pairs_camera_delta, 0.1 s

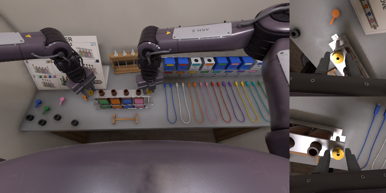R 20 -27 631, 1 48 88, 95 -27 14, 33. L -272 -23 628, 0 48 88, 58 -71 39, 33. Base. Camera 677, 0 -48 -88

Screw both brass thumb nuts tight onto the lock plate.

R: position x=+0 y=+0 z=+0 rotation rx=+0.0 ry=-11.7 rz=-21.5 | L: position x=+0 y=+0 z=+1 rotation rx=+0.0 ry=-12.0 rz=-21.9 | base forward=+0 left=+0 turn_left=+0.0
